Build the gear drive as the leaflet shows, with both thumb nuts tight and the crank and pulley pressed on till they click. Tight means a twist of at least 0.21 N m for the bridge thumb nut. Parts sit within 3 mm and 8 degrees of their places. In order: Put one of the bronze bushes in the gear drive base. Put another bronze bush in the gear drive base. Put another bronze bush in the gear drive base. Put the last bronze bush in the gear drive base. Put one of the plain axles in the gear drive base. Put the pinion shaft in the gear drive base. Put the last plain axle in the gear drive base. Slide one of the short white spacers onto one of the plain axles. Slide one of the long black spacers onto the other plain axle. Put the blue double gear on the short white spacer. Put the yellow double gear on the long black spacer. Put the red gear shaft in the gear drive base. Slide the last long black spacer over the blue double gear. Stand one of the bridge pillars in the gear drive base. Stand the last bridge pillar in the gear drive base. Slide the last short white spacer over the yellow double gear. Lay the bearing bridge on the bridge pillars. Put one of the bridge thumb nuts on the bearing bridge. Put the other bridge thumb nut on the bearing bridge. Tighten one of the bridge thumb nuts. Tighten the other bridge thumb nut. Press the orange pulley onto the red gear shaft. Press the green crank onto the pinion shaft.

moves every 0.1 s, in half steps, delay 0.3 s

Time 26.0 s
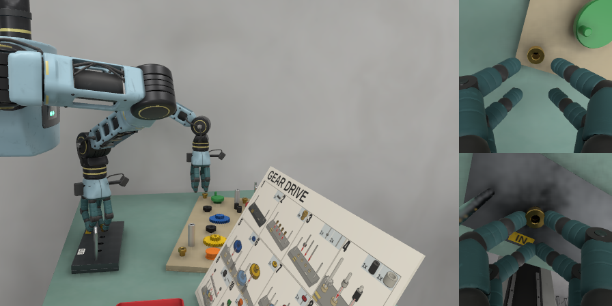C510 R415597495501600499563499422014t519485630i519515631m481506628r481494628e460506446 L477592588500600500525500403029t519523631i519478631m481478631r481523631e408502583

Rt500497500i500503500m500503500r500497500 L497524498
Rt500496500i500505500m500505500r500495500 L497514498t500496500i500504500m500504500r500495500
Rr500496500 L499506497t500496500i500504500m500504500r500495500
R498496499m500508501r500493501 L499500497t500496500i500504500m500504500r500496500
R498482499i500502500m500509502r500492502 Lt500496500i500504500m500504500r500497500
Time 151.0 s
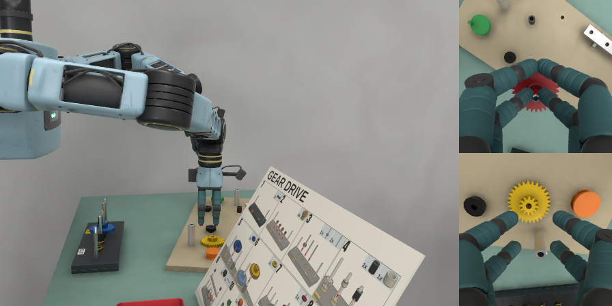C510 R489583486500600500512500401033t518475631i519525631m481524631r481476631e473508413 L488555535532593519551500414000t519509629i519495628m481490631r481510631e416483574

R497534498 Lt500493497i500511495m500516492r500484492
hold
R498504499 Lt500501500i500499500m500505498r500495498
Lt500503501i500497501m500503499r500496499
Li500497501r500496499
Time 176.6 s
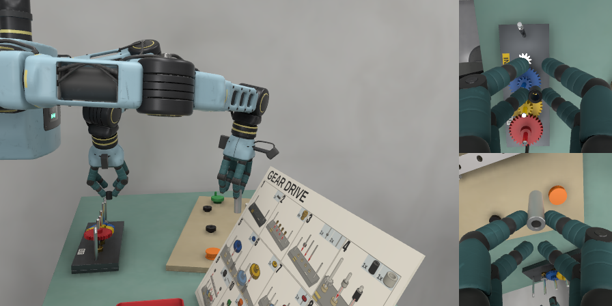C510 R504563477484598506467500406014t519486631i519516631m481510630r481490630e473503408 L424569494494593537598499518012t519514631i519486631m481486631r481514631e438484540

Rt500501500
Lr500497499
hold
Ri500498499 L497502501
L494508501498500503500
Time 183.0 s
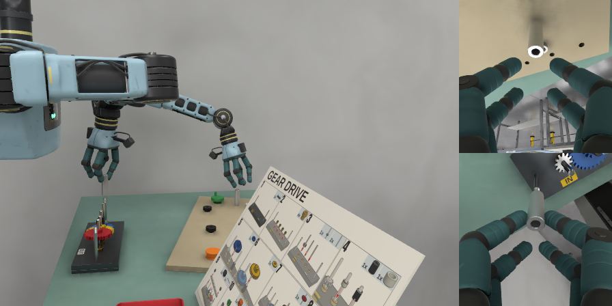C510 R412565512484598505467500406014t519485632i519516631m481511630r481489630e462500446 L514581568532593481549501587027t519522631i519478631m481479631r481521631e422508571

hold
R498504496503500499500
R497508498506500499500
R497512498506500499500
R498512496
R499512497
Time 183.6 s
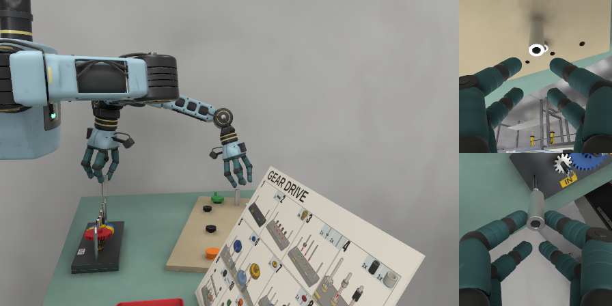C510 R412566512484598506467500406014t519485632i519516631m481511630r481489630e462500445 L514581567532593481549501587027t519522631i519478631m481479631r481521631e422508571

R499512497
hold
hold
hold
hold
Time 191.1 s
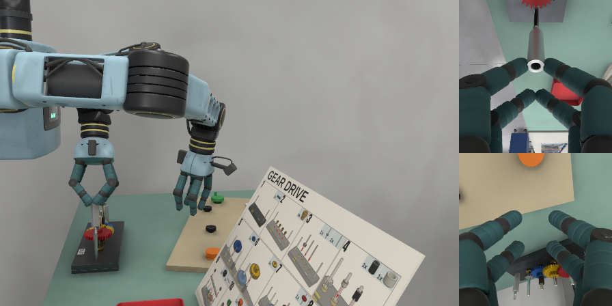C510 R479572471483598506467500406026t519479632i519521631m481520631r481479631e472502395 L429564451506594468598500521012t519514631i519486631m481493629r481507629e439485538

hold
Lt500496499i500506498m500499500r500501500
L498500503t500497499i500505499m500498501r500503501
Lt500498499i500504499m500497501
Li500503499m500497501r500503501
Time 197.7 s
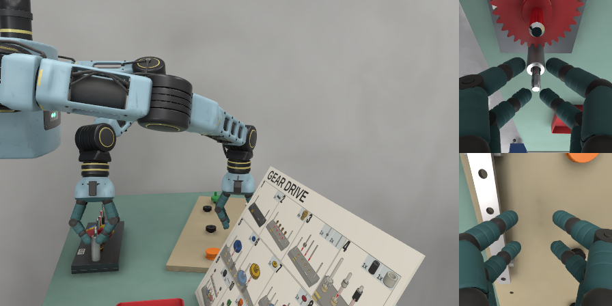C510 R508588488499600500400499504034t519475632i519525631m481525631r481475631e470510425 L429586451506596472598500521021t519519631i519481632m481487630r481514630e442497531

L497434501m500498500r500502500e493456514
L501418506t500499500i500501499m500499500r500501500e488446525
L519418532504506501500
L541430564506512502500
R497498501 L565454600511518502500
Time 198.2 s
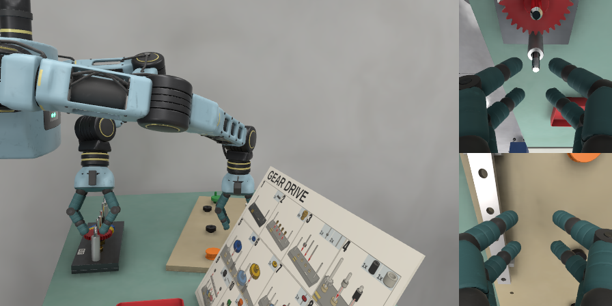C510 R508588488500600500400500504034t519475632i519525631m481525631r481475631e470510425 L429579451506596472598500521025t519521631i519479632m481480631r481520631e442493532

L579474623513520502500
L585488635516522501500
L587496636518524502500
L587500636518524502500
L587504636519524501500
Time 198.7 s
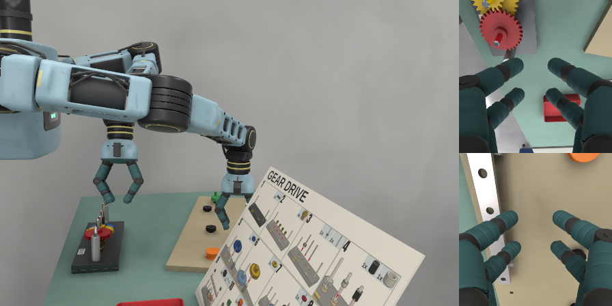C510 R508588488500600500400500504034t519475632i519525631m481525631r481475631e471511425 L438567465503597476599500512023t519520631i519480631m481480631r481520631e435484549

L589506637517522500500
L587510639518522498500
L587512639518524498500e475506529
L587514639518524498500
L587514636518524495500
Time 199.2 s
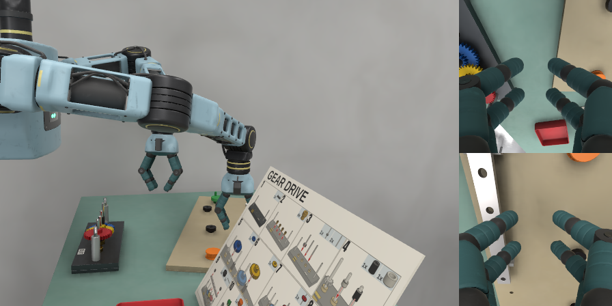C510 R508588488500600500400500504034t519475632i519525631m481525631r481475631e471510425 L459567498499599488600501493023t519520631i519480631m481480631r481520631e425486565

L587518636518522495500
L586522637518522495500
L586524637518524495500
L584530636517524492500
L585534635517524492500
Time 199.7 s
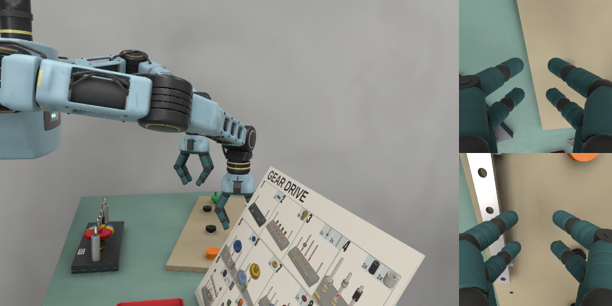C510 R508588488500600500400500504034t519475632i519525631m481525631r481475631e471510425 L479570527499600500597500476023t519520631i519480631m481480631r481520631e421489571

L582544632517522492500
L578552627517522492500
L562562602514518493500
L543564572510512492500
L522546539
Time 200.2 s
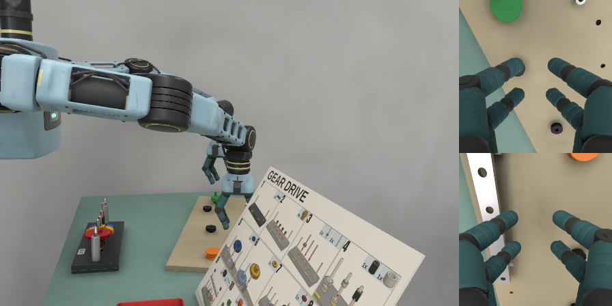C510 R508588488500600500400500504034t519475632i519525631m481525631r481475631e471510425 L498577556504599510591501460023t519520631i519480631m481480631r481520631e424496569

L508524517505502496500
L499506504
hold
hold
hold
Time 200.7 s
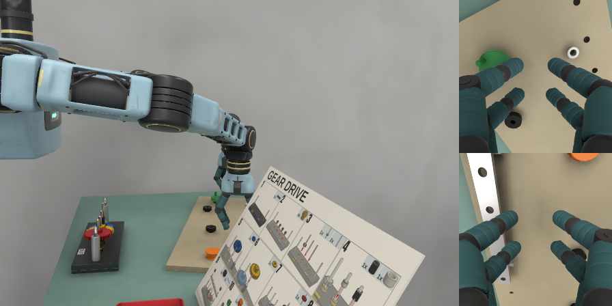C510 R508588488500600500400500504034t519475632i519525631m481525631r481475631e471510425 L505587569507599514589500454023t519520631i519480631m481480631r481520631e429505563

hold
R498498496
L498496496
hold
R498498496
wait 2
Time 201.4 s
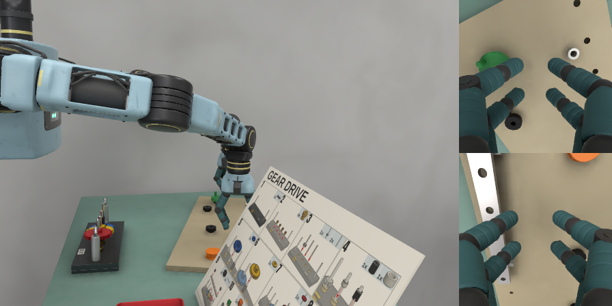C510 R508588488500600500400500504034t519475632i519525631m481525631r481475631e471510424 L505588569508599515589500453023t519520631i519480631m481480631r481520631e429505563

hold
B503501499
B513502497
B524504494
R504504501 B532505492
B532506492
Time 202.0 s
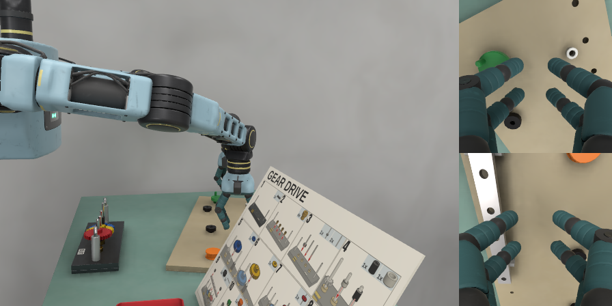C510 R508588488500600500400500504034t519475632i519525631m481525631r481475631e471510424 L506587569508599515588500453023t519520631i519480631m481480631r481520631e429505563

B525504494
hold
hold
hold
hold
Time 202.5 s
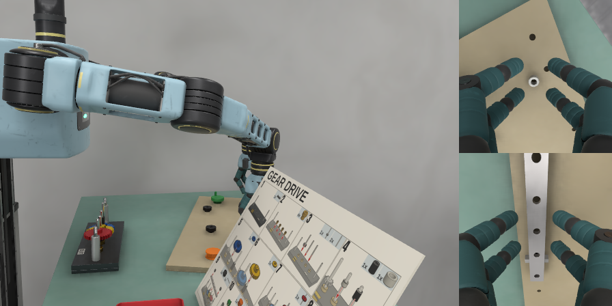C510 R523589491499600500400499506034t519475632i519525631m481525631r481475631e483510428 L522589571507599515587501451023t519520631i519480631m481480631r481520631e445505567

hold
hold
hold
hold
hold
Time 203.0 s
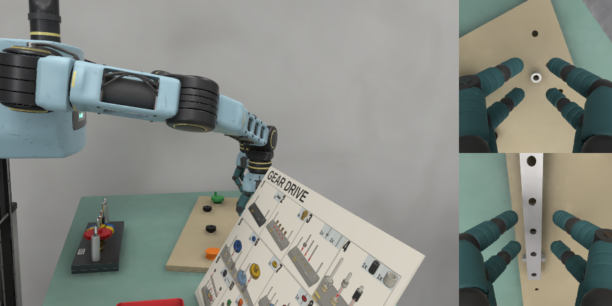C510 R522588490500600500400500506034t519475632i519525631m481525631r481475631e483510428 L521587571508599515587500451023t519520631i519480631m481480631r481520631e445505568

hold
hold
hold
hold
L496514499
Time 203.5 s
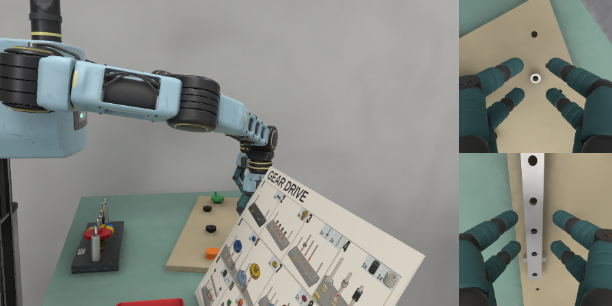C510 R522588490500600500400500506034t519475632i519525631m481525631r481475631e483510428 L521587571508599515587500451023t519520631i519480631m481480631r481520631e445505568

L497532501
L497552501
L498558499
L498546499
L497526498
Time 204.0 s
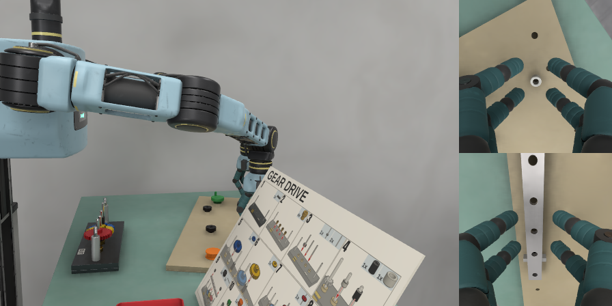C510 R522588490500600500400500506034t519475632i519525631m481525631r481475631e483510428 L522591571508599515587500451023t519520631i519480631m481480631r481520631e446507567

L497512498
L497506498
hold
hold
hold
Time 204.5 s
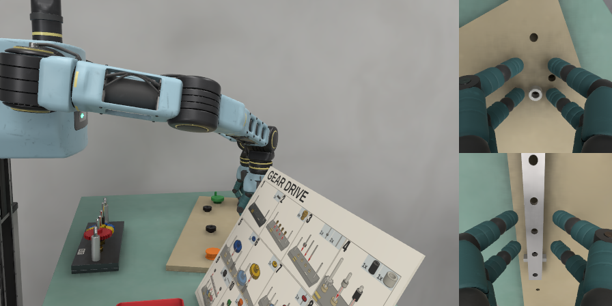C510 R522588490500600500400500506034t519475632i519525631m481525631r481475631e483510428 L522599571508599515587500451023t519520631i519480631m481480631r481520631e447512564

R501512496 L497500498t500495500i500504500m500504500r500496500
R501528491
R501542491 Lm500504500r500496500
R500548493t500506500i500494500m500495500r500506500 Li500500501m500501500r500499500
R498538496 Lt500496499i500505499m500505499r500495499
R497522498t500507500i500494500m500495500r500506500 Lt500492497i500511496m500511496r500489496
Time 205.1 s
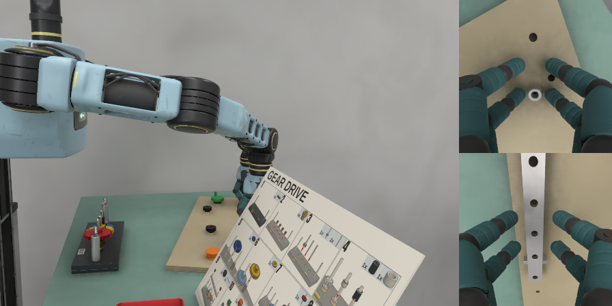C510 R522590490500600500400500506034t519475632i519525631m481525631r481475631e483511428 L522599571508599515587500451017t519516631i519483631m481482631r481518631e447513564

R498508499i500495500m500495500r500505500 Lt500489496i500516494m500516494r500484494
R498502499t500503499i500496499m500496499r500504499 Lt500503501i500498501m500500501r500500501
Rt500507497i500490496m500491497r500510496
Rt500511495i500484493m500485494r500515494
Ri500483493m500485494r500516494 Lm500501501r500500501
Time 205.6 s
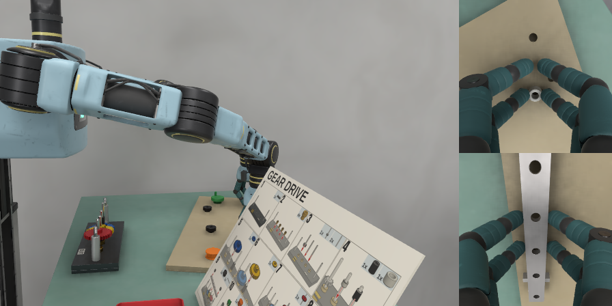C510 R522597489500600500400500506022t519482632i519519632m481520631r481481631e482515429 L522599571508599515587500451000t519507629i519493628m481486630r481513630e447513564

Rm500485494r500515494
L497498501
L497496501
R498494499 L498492499
R498490499 L495484497r500499500
R497480498 L488460489
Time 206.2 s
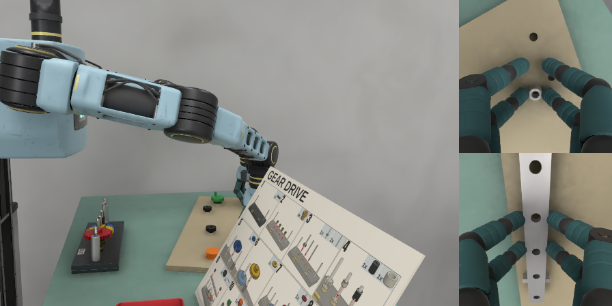C510 R522598489500600500400500506019t519483630i519518631m481518630r481483631e482516430 L522598571508599515587500451011t519514631i519486631m481485632r481515632e447513564

R497472498 L475436476501502498500m500502499
R495474497 L451418450500506500500r500498499
L427414422500510500500
L407422401499512502500
L396434389499512502500r500498499
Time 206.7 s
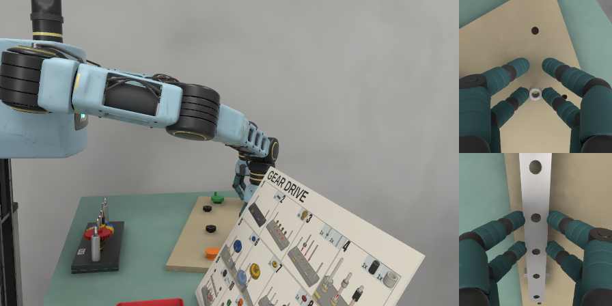C510 R522595489500600500400500506019t519483630i519518631m481518630r481483631e482514429 L520592569509598515587500451012t519514631i519486631m481486632r481515632e445508567

L391448386499512502500m500502499e466450525
L388456383499512502500e477456513
L389464382499514504500r500497499
L388468381499514504500
L388474381499514504500m500502499
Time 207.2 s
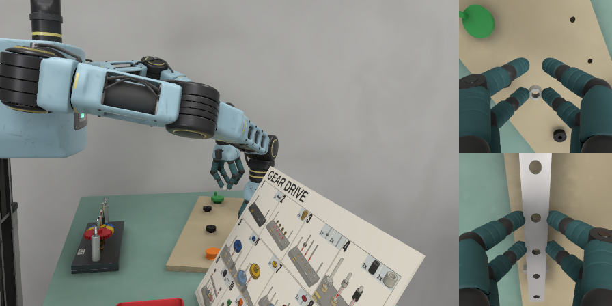C510 R522594489500600500400500506019t519483630i519518631m481518630r481483631e483513428 L502578550511598515583499444012t519514631i519486631m481486631r481515631e435493578

L386476380498514503500
L386480380499514502500e533480462
L387484378499514502500e545480448
L387488378501514503500e556484432
L387492378499514504500e561492416
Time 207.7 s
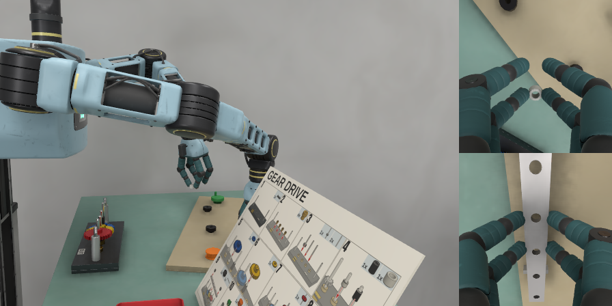C510 R522594489500600500400500506019t519483630i519518631m481518630r481483631e483513428 L476571523512598513576499435012t519514631i519486631m481486631r481515631e435487577

L386498380498514503500r500497499
L388504383499514502500
L402514398499512502500
L424522420499508502500
L453520451
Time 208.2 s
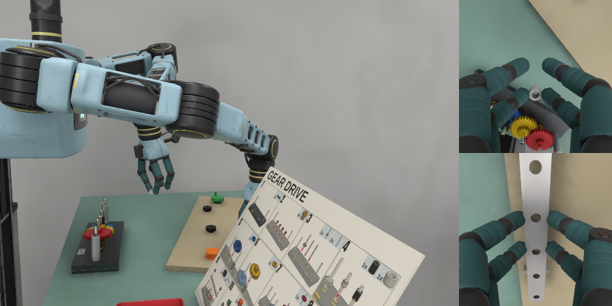C510 R522594489500600500400500506019t519483630i519518631m481518630r481483631e483513428 L455569500513598513570500428012t519514631i519486631m481486631r481514631e446483562

L477510477497502501500
hold
L496500499
Lr500496498
Lm500503499
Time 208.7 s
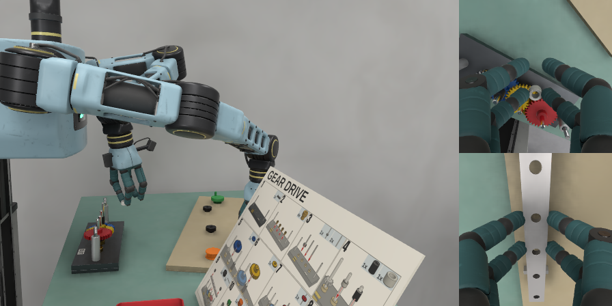C510 R522594489500600500400500506019t519483630i519518631m481518630r481483631e483513428 L440572484513598512566500425012t519514631i519486631m481486631r481514631e455487544

Lr500496499
Lr500497499
B499500500
Lr500497499 B490498502
B477496506
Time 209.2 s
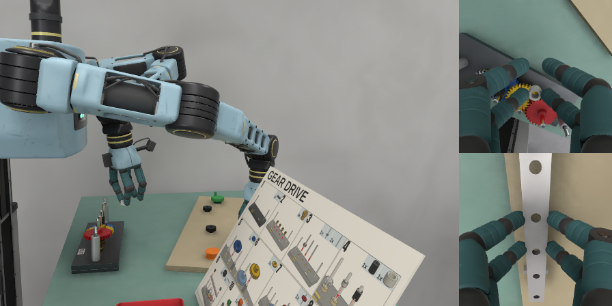C510 R522594489500600500400500506019t519483630i519518631m481518630r481483631e483513428 L440572484513598511565500424012t519514631i519486631m481485631r481514631e455487544

B466494509
R489490495 L487496494 B465494509
B475496506
hold
Lm500504499
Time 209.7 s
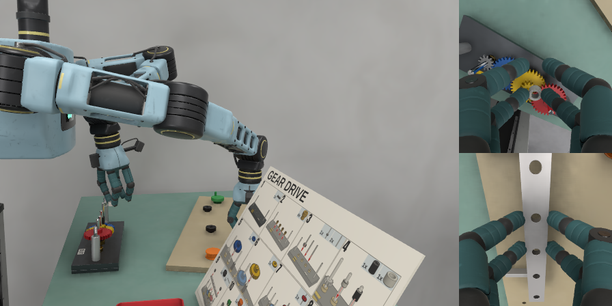C510 R512594488500600500400500505019t519483630i519518631m481518630r481483631e476513426 L431572481513598511567500425012t519514631i519486631m481485631r481514631e446487541

hold
Lr500497500
hold
hold
hold
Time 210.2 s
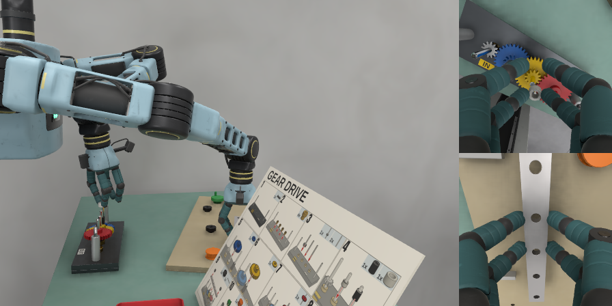C510 R510595487499600500400499504019t519483630i519518631m481518630r481483631e470514425 L428572480512599511567500426012t519514631i519486631m481486631r481514631e439487540

Rt500509497
hold
hold
Lr500497498
hold
